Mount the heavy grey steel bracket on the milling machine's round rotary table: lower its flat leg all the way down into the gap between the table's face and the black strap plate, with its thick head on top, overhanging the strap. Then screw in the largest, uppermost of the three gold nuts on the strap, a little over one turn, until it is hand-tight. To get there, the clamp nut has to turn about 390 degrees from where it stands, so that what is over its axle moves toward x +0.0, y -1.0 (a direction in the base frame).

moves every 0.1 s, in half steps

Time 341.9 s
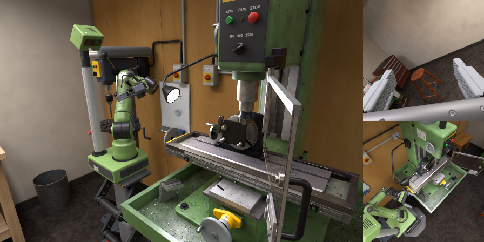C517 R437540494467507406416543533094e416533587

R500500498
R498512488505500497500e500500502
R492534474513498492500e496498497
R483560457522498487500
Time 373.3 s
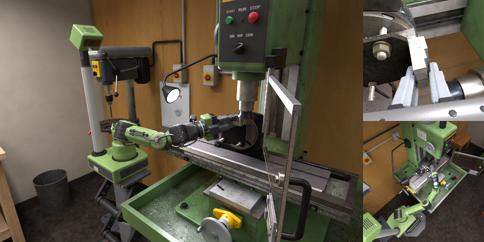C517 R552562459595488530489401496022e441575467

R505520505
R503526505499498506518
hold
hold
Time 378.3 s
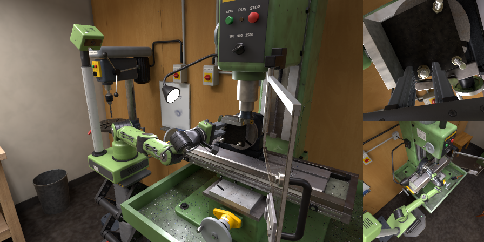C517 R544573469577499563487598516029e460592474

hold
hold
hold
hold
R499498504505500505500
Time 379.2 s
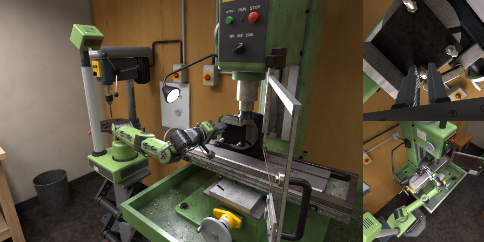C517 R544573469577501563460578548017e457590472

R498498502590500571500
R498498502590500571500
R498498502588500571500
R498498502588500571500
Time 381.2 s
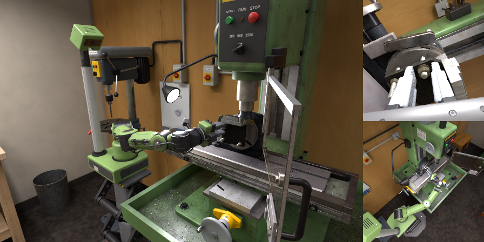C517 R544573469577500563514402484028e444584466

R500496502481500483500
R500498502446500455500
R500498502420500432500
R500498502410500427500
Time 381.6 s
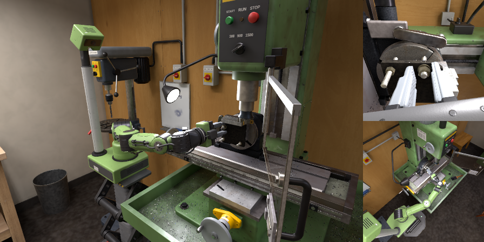C517 R544573469577499563480405523028e444585466

R500496502409500427500
R499496504409500427500
R499498504409500425500e519508507
R499498504409500425500
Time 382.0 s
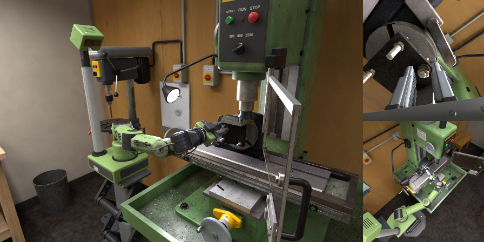C517 R544573469577500563442459571028e447585467

R498500502410500427500
R497496504410500427500e531514511
R497498504411500425500
R499498504409500425500
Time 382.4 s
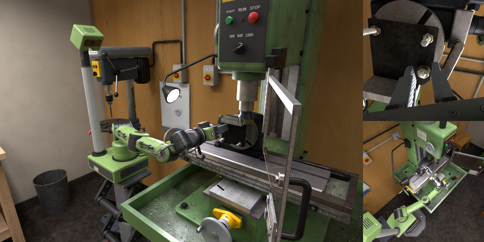C517 R544573469577500564442540571028e452588469

R500498502409500425500
R499496504409502427500
R499498504410502427500
R497498504409500427500
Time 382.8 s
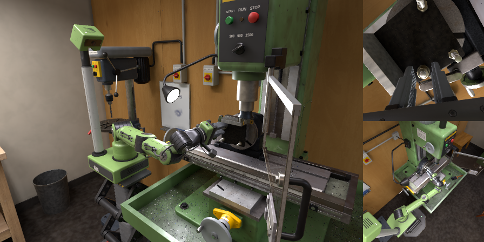C517 R544573469578500563480595525028e459591473

R498498502409500427500
R500498502409500425500
R500498502409500425500
R500496502409500427500
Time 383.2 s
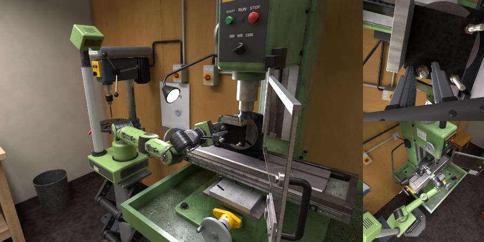C517 R544573469577500563532587462028e462592475

R498496502428500442500e498498498
R497496504462500470500
hold
hold
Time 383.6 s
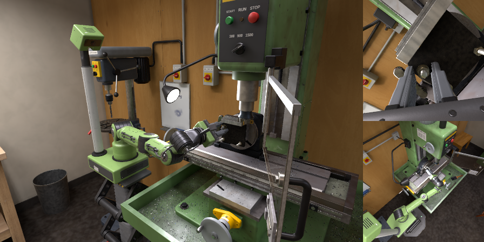C517 R544573470577500563547567443028e462592475

R500498502500500500472
hold
hold
hold
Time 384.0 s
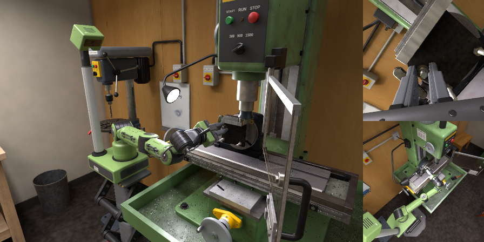C517 R544573470577500563547567443018e462592475

hold
hold
R498498502518500515500
R498498502550500540500
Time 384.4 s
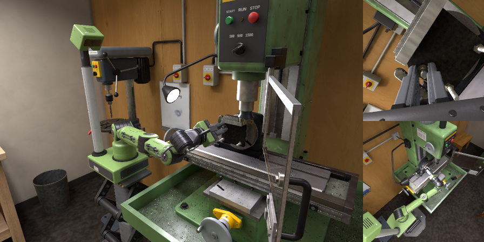C517 R544573470577500564542575449017e462592475

R498498502575500561500
R498498502584500568500
R498498502586500571500
R498498502586500571500
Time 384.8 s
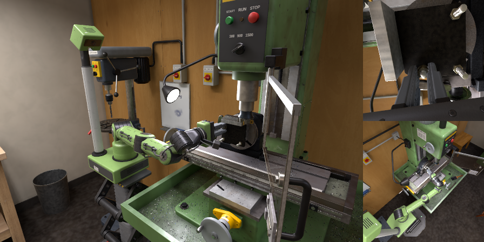C517 R544573470577500563498600502017e458591472

R498498502586500571500
R498498502586500569500
R498498502588500569500
R498498500588500569500
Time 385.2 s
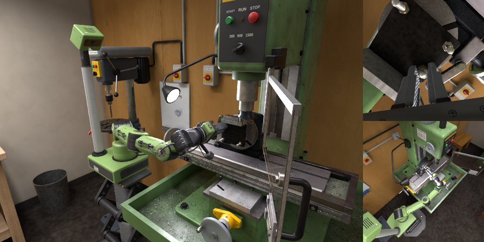C517 R544572470577500564454570555018e452587469

R498498500588500569500
R498500500588502569500
R498500500588502571500
R498500502586500571500
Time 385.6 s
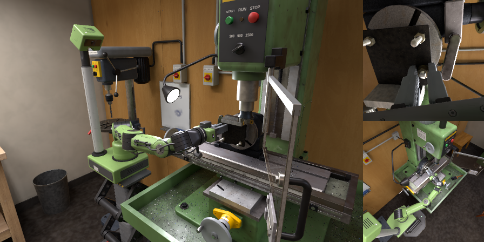C517 R545572470577500563437500577018e447585467

R498500502588500571500
R498500502588500569500
R498500502588500569500
R498500502586500571500
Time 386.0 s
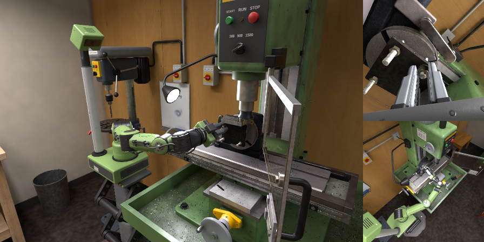C517 R545572470577499563455430554018e445585466

R498498502586500571500
R498498502586500571500
R498498502568500556500
R498498502536500530500
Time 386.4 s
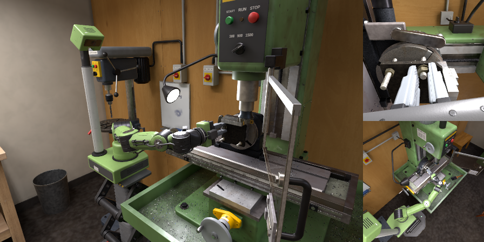C517 R544573470577499563491401510019e445585466

R498498502512500512500
hold
hold
R498498502502500502516
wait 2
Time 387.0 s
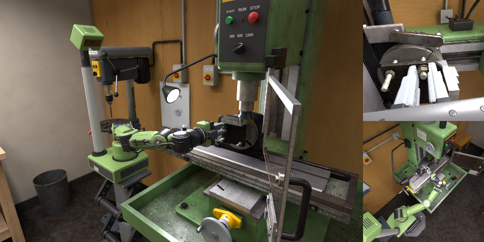C517 R544573470577499563493401508024e445585466

hold
hold
hold
R490496496
R476496484
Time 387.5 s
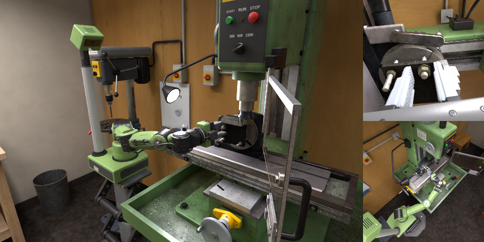C517 R544573469577500563494400507034e444585466

R457496475500500500505
R442496472
R434498483500500500518
R429498499
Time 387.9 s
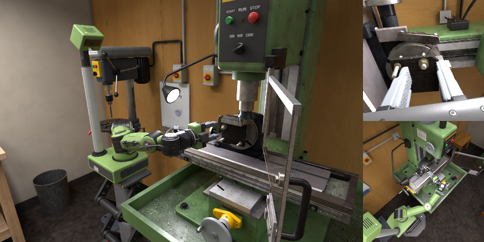C517 R534573464578500563494400507050e436585463

R438498510500500500510
R449498512
R468498511
hold
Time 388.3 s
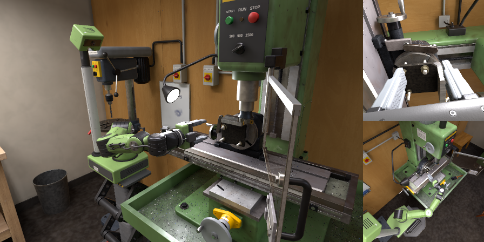C517 R524573465578500563494400507060e423587460

R497498504
hold
hold
hold
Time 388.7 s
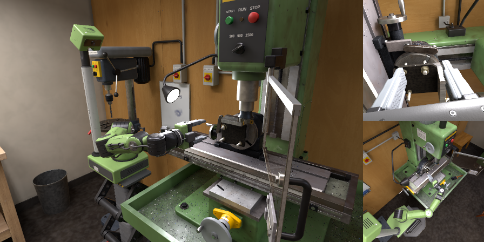C517 R523573466578500563494400507060e423587460

hold
hold
hold
hold
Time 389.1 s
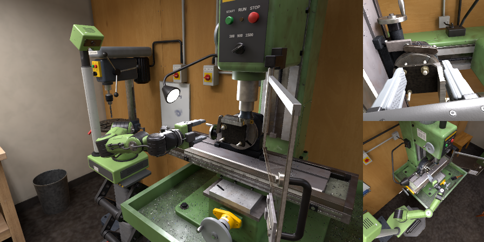C517 R523573466578500563494400507060e423587460

hold
hold
hold
hold
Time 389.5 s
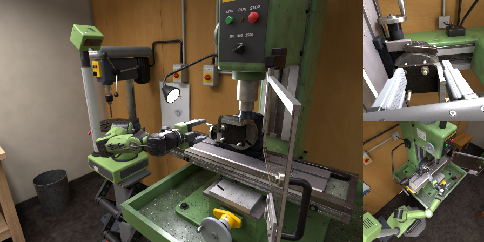C517 R523573466578500563494400507060e423587460

done
